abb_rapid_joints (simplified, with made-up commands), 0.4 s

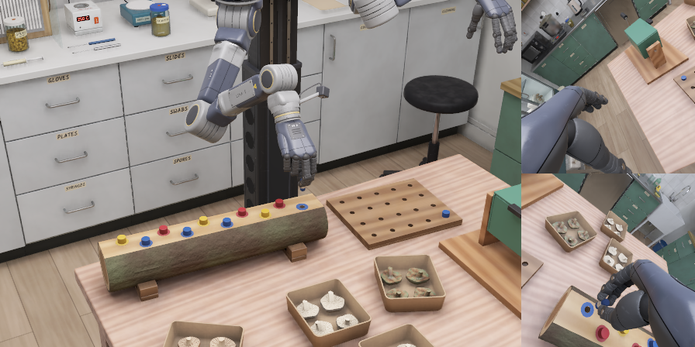R joints 46 49 -48 97 29 -91 21, 558 -288 1044, 0 0 -100, 99 -12 0, 3, tips 15 38 124, 24 55 126, 6 56 125, -10 42 58, -22 41 52. L joints -29 104 62 104 -74 -104 -71, 458 319 1237, 0 0 -100, -100 0 0, 96, tips 15 12 123, 21 -106 124, 4 -106 125, -13 -107 122, -28 -104 102. Torso joints 654. Base. Camera 1801 -1053 1915, -76 40 -51, 47 88 -1
T_ROB_R: MoveAbsJ [46.3,49.1,-48.2,96.7,28.5,-90.7,20.6], v10, fine, tool0;
T_ROB_R: g_MoveTo 3.3;
T_ROB_R: Set_thumb [14.7,37.5,124.3];
T_ROB_R: Set_index [24.4,55.3,125.6];
T_ROB_R: Set_middle [6.4,56.5,125.0];
T_ROB_R: Set_ring [-9.6,41.6,57.9];
T_ROB_R: Set_little [-21.7,41.2,52.5];
T_ROB_L: MoveAbsJ [-28.7,104.1,62.1,104.4,-74.1,-104.0,-71.4], v10, fine, tool0;
T_ROB_L: g_MoveTo 96.0;
T_ROB_L: Set_thumb [15.1,12.0,123.1];
T_ROB_L: Set_index [21.1,-105.6,124.2];
T_ROB_L: Set_middle [4.0,-106.2,125.3];
T_ROB_L: Set_ring [-12.5,-106.9,121.5];
T_ROB_L: Set_little [-28.1,-104.4,102.2];
Set_torso [653.7];
Set_base [0.0,0.0,0.0];

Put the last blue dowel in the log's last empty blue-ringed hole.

T_ROB_R: MoveAbsJ [47.4,44.8,-49.9,95.6,25.8,-86.4,19.2], v80, fine, tool0;
T_ROB_R: g_MoveTo 0.0;
T_ROB_R: Set_thumb [15.6,44.4,122.2];
T_ROB_R: Set_index [23.1,51.4,124.4];
T_ROB_R: Set_middle [6.1,54.2,124.2];
T_ROB_R: Set_ring [-9.7,41.1,58.4];
T_ROB_R: Set_little [-21.3,40.8,52.7];
